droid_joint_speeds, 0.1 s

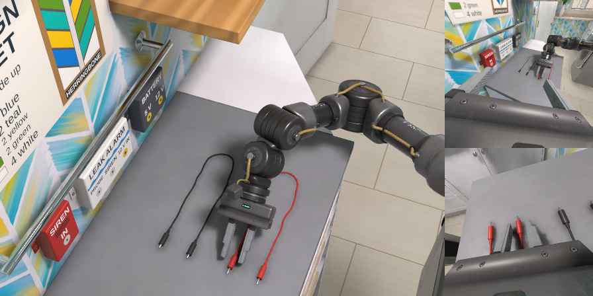R joints 69 42 -62 110 -60 12 -113, 502 -88 883, 0 79 -62, 100 -1 0, 28. L joints 73 61 -26 115 -64 22 -97, 516 245 1155, 41 -86 -30, -91 -37 -20, 110. Torso joints 607. Camera 254 537 2020, 26 -60 -76, -93 -38 -2

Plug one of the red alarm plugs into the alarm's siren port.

[-0.03, 0.01, -0.01, 0.00, 0.02, -0.02, -0.03, 0.74, 0.00, 0.00, 0.00, 0.01, 0.00, 0.00, 0.01, 0.00, 0.000]
